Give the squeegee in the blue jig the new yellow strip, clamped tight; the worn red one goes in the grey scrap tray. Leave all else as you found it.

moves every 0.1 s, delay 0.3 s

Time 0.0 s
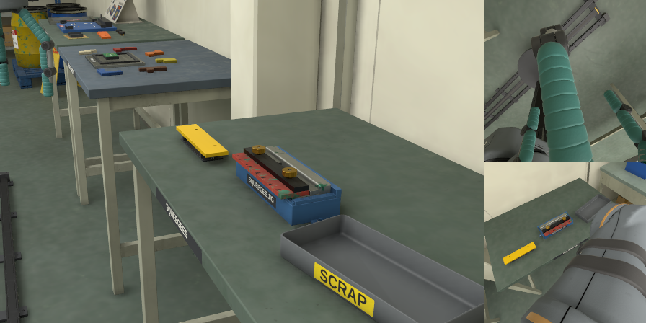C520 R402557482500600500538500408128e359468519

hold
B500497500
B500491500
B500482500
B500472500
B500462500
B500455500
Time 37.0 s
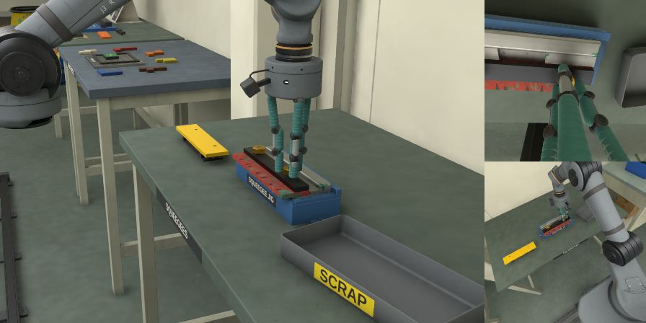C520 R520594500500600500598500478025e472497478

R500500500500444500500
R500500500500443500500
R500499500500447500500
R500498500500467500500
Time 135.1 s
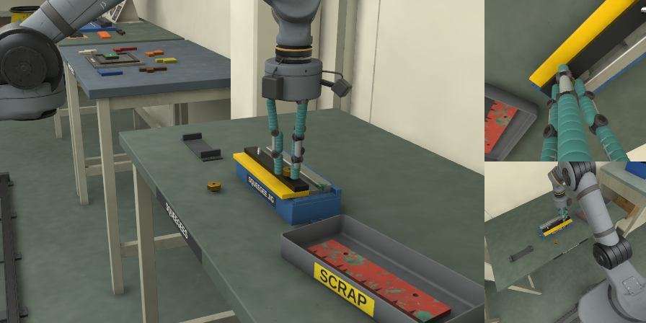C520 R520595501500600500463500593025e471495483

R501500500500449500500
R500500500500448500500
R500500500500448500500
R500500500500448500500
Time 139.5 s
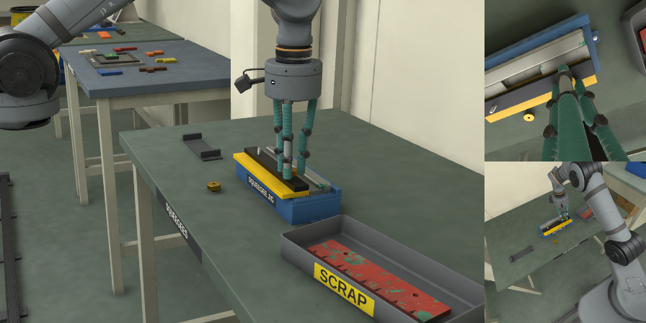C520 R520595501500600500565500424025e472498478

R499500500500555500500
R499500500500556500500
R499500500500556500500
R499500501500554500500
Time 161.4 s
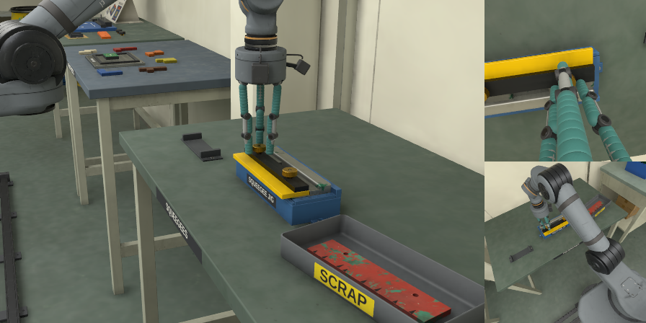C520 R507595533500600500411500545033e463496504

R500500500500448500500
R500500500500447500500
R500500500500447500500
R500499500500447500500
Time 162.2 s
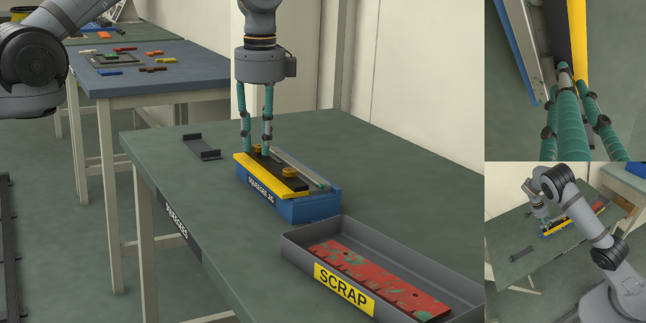C520 R507595533501600500454500411033e464497501

R500500500500447500500
R500500500500447500500
R500500500500448500500
R500500500500448500500
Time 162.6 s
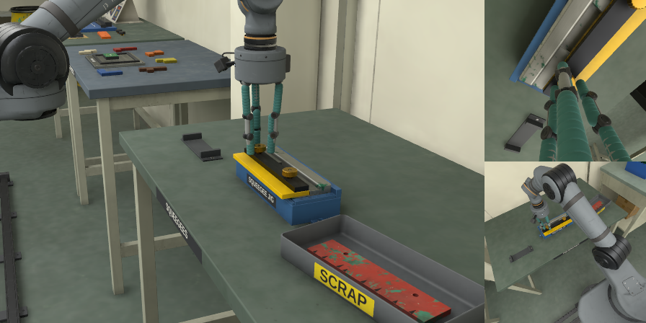C520 R507595533500600500530500405033e464497500

R500500500500447500500
R500500500500447500500
R500500500500448500500
R500500500499447500500
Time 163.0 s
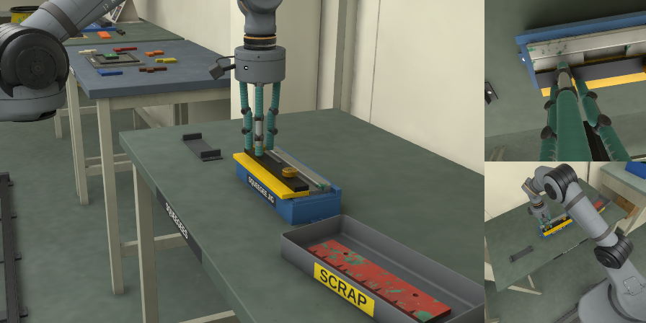C520 R507595533500600500589500454033e464498499

R500500499499447500500
R500500500500448500500
R500500500500448500500
R500499500500447500500
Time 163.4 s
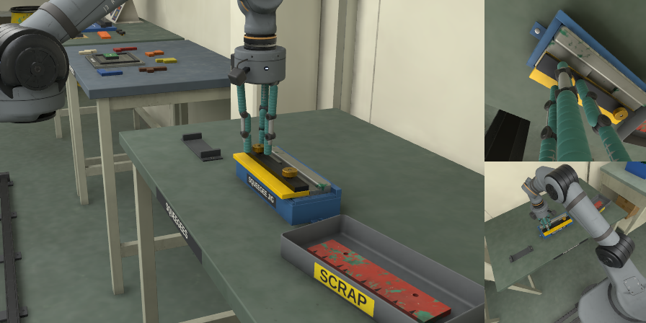C520 R507595533500600500595500530033e465499499

R500499500500447500500
R500500500499451500500
R500500500499469500500e501505498
hold
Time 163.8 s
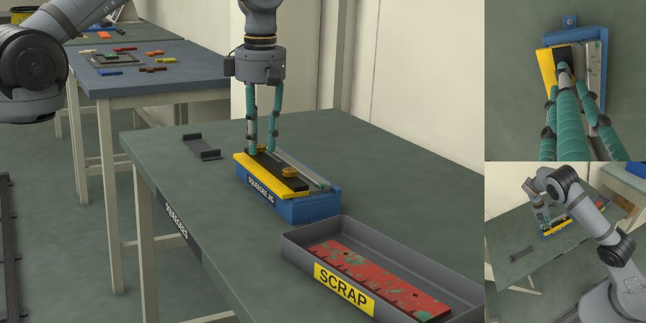C520 R507595533500600500547500588033e465499498

hold
hold
R500500500500508500483
R500500500500518500500
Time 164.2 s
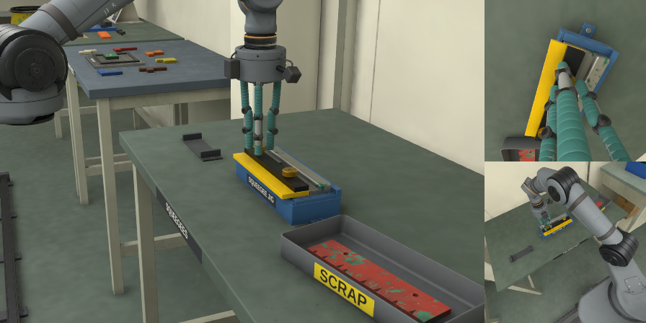C520 R507595533500600500511500599033e465501497

R500500500501534500500
R500500500501548500500
R500500500500555500500
R500500500500556500500
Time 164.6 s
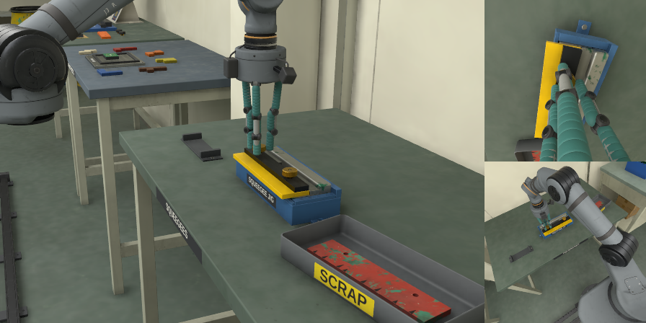C520 R507595533500600500529500596027e465500497

R500500500500557500500
R501500500500557500500
R501500500500556500500
R501500500500556500500
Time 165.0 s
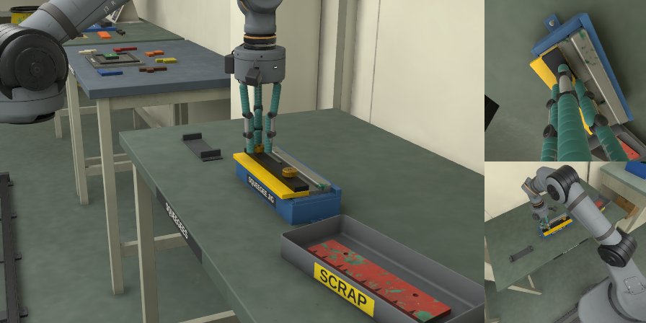C520 R507595533500600500589500545025e465499498

R501500500500556500500
R501500500500556500500
R501500499501557500500
R501500499500557500500
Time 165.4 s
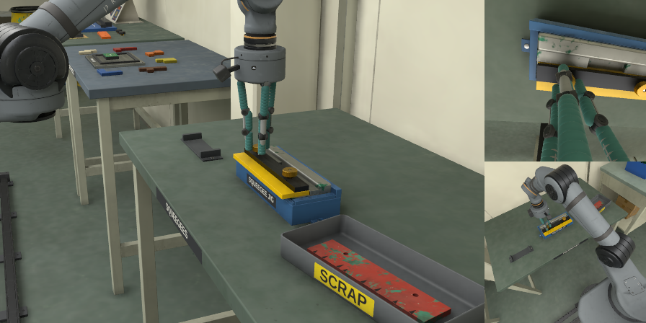C520 R507595533500600500593500464025e465499499

R501500499500557500500
R500500499500556500500
R500500499500556500500
R500500499500556500500
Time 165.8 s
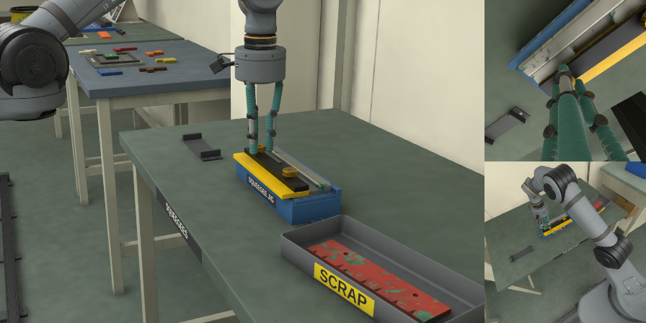C520 R507595533500600500536500407025e465498500

R500500499500556500500
R500500499500556499500
R500500499500557500500
R500500499500557500500
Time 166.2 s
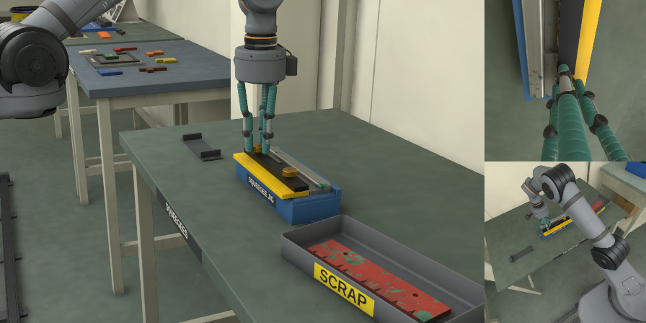C520 R507595533500600500464500407025e464497501

R500500499500556500500e499500501
R499500500500556500500
R499500500500557500500
R499500500500554500500
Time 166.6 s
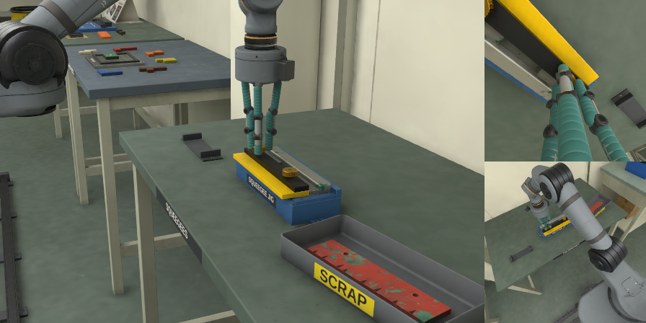C520 R507595533500600500403500474025e464496502

R499500500500541500500
R499500500500527500500
R499500500500520500500
R499500500500518500500
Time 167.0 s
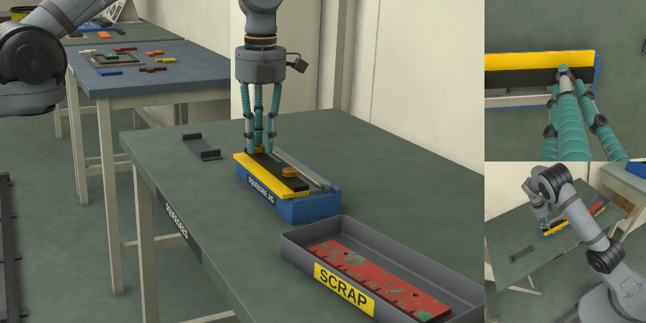C520 R507595533500600500414500551025e463496503

R499500500500518500500
R499500500500517500500
R499500500500511500500
hold
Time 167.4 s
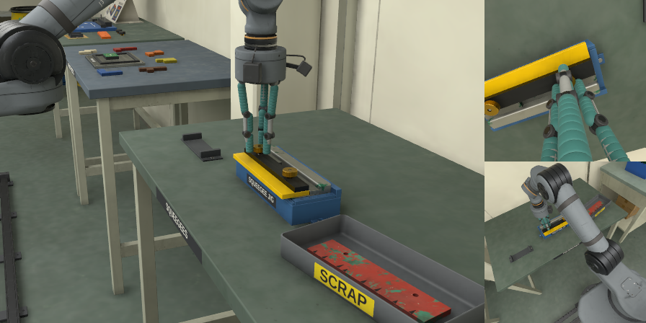C520 R507595533500600500433500574025e463496504

hold
R499500500500492500510
R499500500500481500508
R500500500500465500500
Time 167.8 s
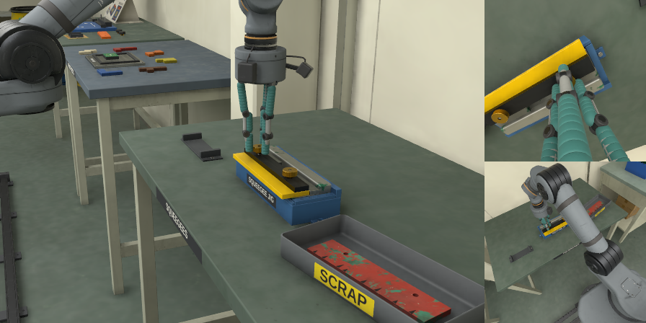C520 R507595533500600500444500583025e462496504

R501500500500452500500
R501500500500445500500
R500500500500444500500
R500500501500443500500
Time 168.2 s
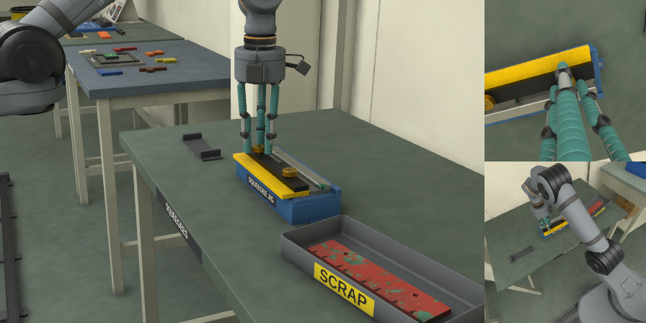C520 R507595533500600500418500557033e463496504

R500500501500443500500
R500500500500444500500
R500500499500444500500
R500500499500444500500
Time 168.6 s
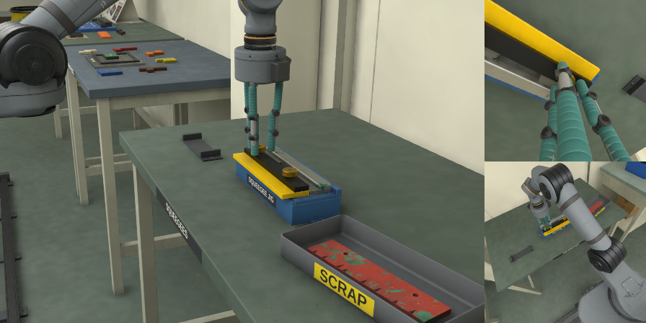C520 R507595533500600500403500477033e463496503

R500500500500444500500
R500500500500444500500
R500500500500444501500
R500500500500444501500
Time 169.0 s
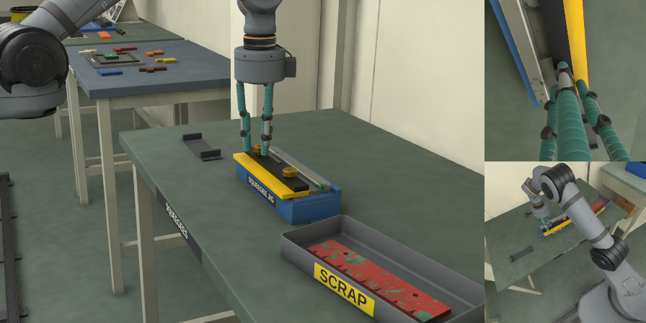C520 R507595533501600500452500412033e464497501

R500500501500444500500
R500500500500443500500
R500500500500444500500
R501500500500444500500
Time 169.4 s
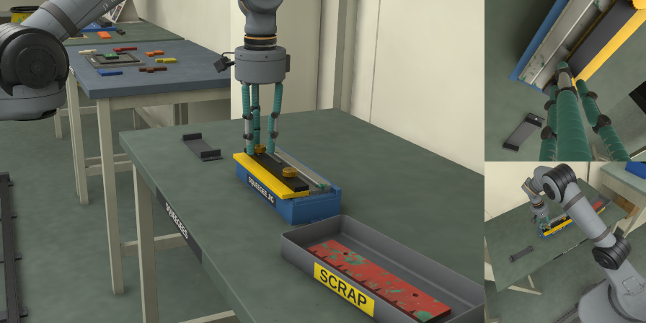C520 R507595533500600500532500405033e464498500

R500500500500444500500
R500500500500444500500
R500500500500444500500
R500500500499443500500e501505496
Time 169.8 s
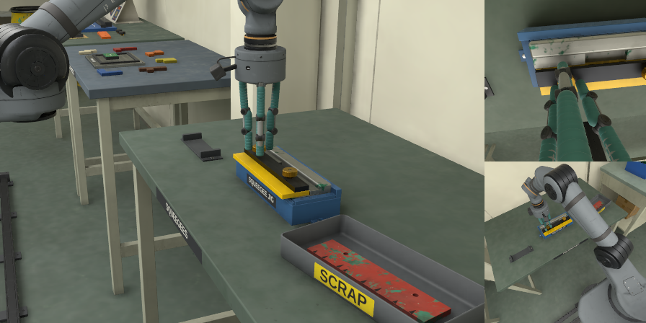C520 R507595533500600500592500461033e464498499

R500500500499443500500
R500500499500444500500
R500501500500444500500
R500500500500444500500
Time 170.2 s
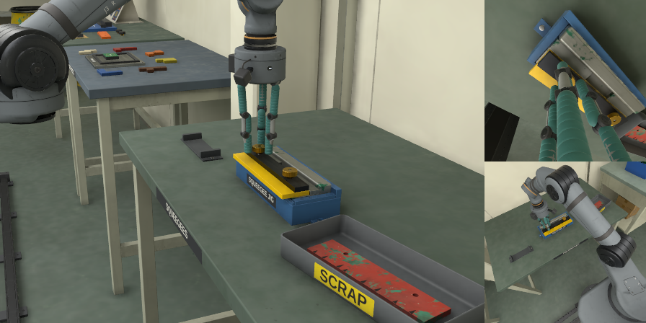C520 R507595533500600500595500532033e465499498

R500500500500448500500
R500500500500467500500
R500500500500488500500
R500500500500498500500
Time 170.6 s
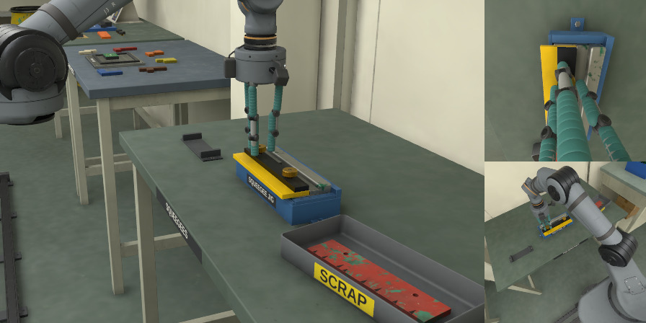C520 R507595533500600500540500592033e465500497

hold
R500500500500502500483
R500500500500508500500
R500500500500517500500
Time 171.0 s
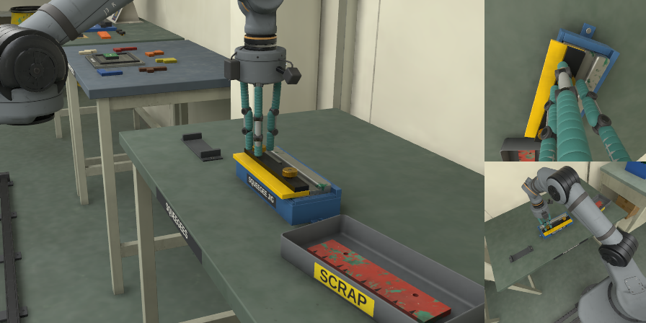C520 R507595533500600500511500599033e465500497

R500500500500534500500
R500500500500548500500
R500500500500555500500
R500500500500554500500
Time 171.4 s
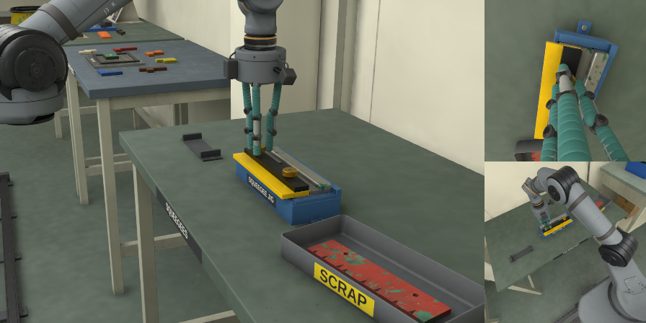C520 R507595533500600500523500597026e465500497

R500500500500541500500
R501500500500527500500
R501500500500520500500
R501500500500519500500
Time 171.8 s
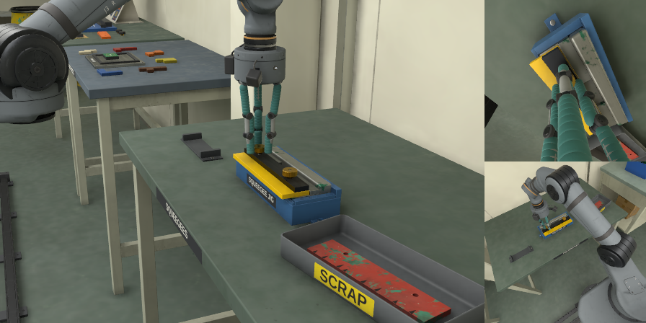C520 R507595533500600500587500549025e465499498

R501500500500519500500
R501500500500521500500
R501500500500534500500
R501500500501547500500
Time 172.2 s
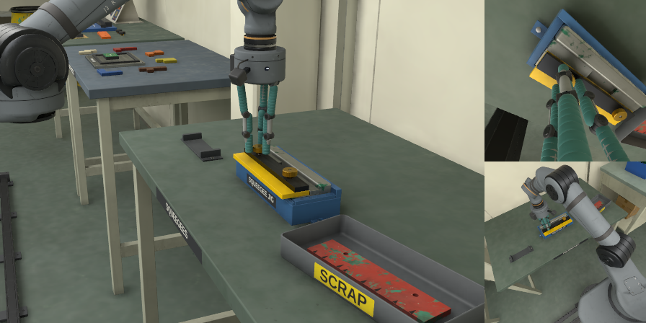C520 R507595533500600500598500519025e465499498

R501500500501554500500
R501500500500556500500
R501500500500557500500
R501500499500554500500e500500499
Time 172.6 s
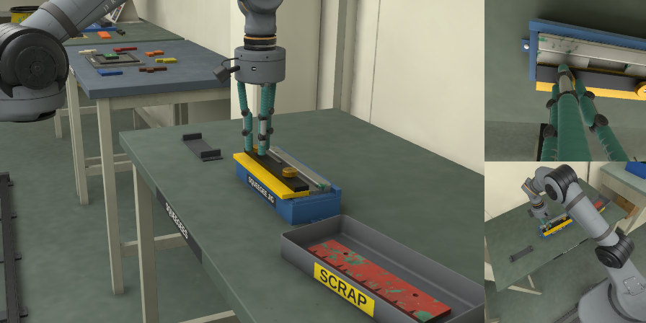C520 R507595533500600500593500464025e465499499

R501500499500541500500
R500500499500527500500
R500500499500520500500
R500500499500519500500
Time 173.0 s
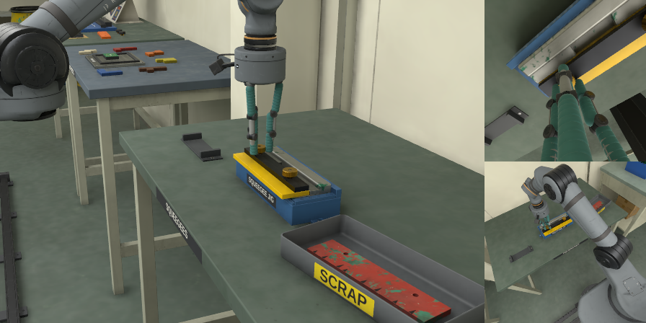C520 R507595533500600500540500408025e465498500

R500500499500519500500
R500500499500521500500
R500500499500534500500
R500500499500548500500
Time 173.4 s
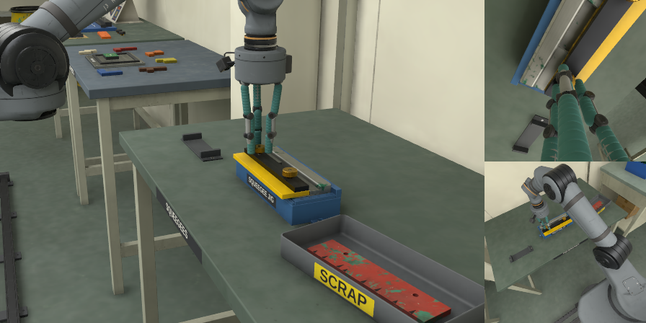C520 R507595533500600500509500400025e464498500

R500500499500555500500
R500500499500556500500
R500500499500556500500
R500500499500556500500
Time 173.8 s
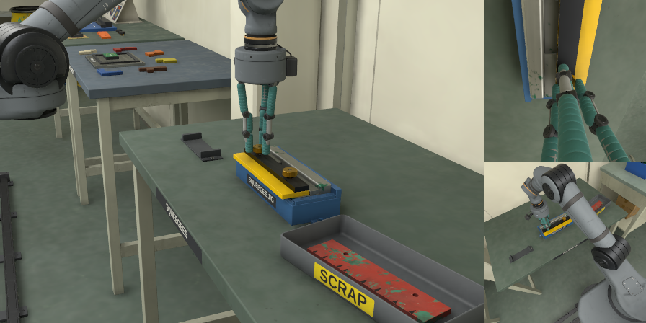C520 R507595533500600500454500411025e464497501

R500500499500556500500
R499500499500556500500
R499500499500557500500
R499500499500557500500
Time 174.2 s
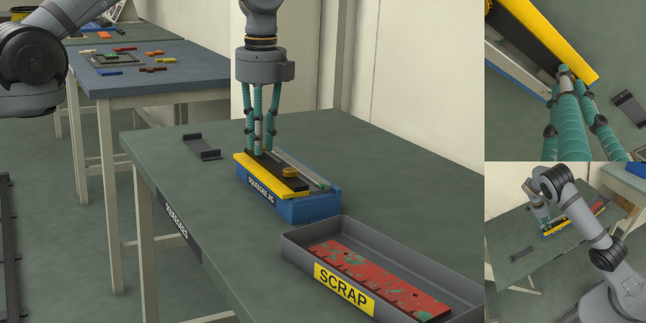C520 R507595533500600500404500474025e464497502

R499500500500556500500e500500501
R500500500500552500500
R500500500500533500500
hold
